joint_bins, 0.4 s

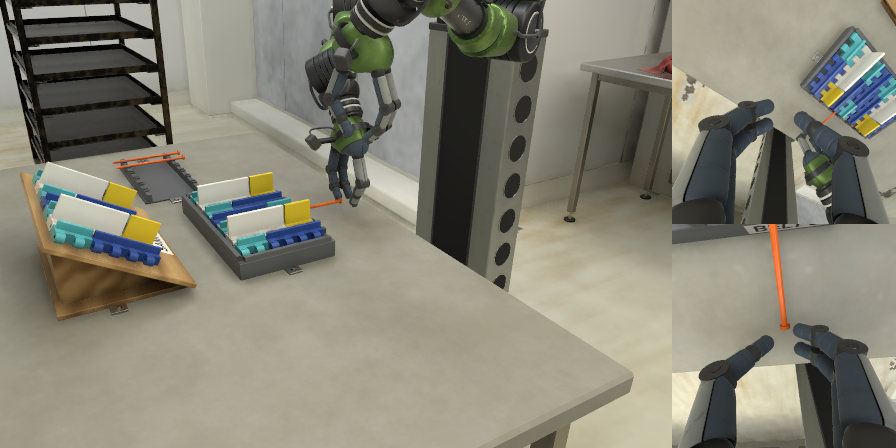R joints -41 -3 87 30 -55 130, 363 80 45, 0 0 -100, -17 -99 0, 21, tips 0 -20 145, 12 18 147, -12 18 146. L joints 13 3 112 41 -103 114, 482 239 232, 0 0 -100, 38 -93 0, 22, tips 0 20 145, 12 -19 147, -12 -19 147. Torso joints 826. Base. Camera 1066 879 482, -58 -69 -42, -77 64 1

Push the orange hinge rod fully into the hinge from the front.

129 137 119 128 128 127 44 128 128 128 128 128 128 128 128 128 128 128 128 128 128 128 44 128 128 128 128 128 128 128 128 128 128 128 128 128
